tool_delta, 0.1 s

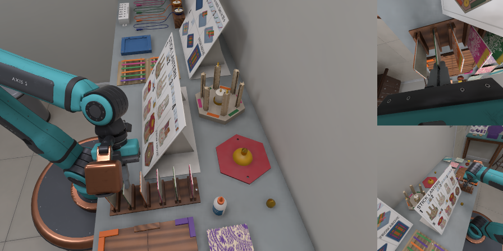R -189 586 254, 7 86 -51, 99 0 14, 3. Base. Camera 700, -2 79 61, 100 2 0

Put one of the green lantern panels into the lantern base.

R496500494500500500497 B500500500
